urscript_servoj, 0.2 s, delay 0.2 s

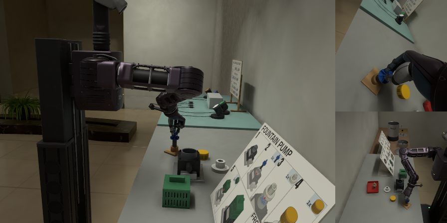R joints 89 6 -115 120 36 -56 79, 341 147 99, 1 1 -100, 55 83 1, 6, tips 13 28 104, 20 45 106, 6 49 105, -8 34 52, -18 33 47. Torso joints 683. Base. Camera 328 -1035 473, -2 97 -23, 100 2 3
servoj([1.5487, 0.1100, -2.0044, 2.0935, 0.6277, -0.9692, 1.3807])
rq_move(236)
set_thumb([0.013, 0.028, 0.104])
set_index([0.020, 0.045, 0.106])
set_middle([0.006, 0.049, 0.105])
set_ring([-0.008, 0.034, 0.052])
set_little([-0.018, 0.033, 0.047])
set_torso([0.683])
set_base([0.000, 0.000, 0.0000])

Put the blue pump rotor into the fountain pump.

servoj([1.6939, 0.1537, -1.9085, 2.1751, 0.8146, -0.9822, 1.3323])
rq_move(255)
set_thumb([0.013, 0.032, 0.103])
set_index([0.020, 0.043, 0.104])
set_middle([0.006, 0.046, 0.104])
set_ring([-0.008, 0.034, 0.051])
set_little([-0.018, 0.033, 0.046])
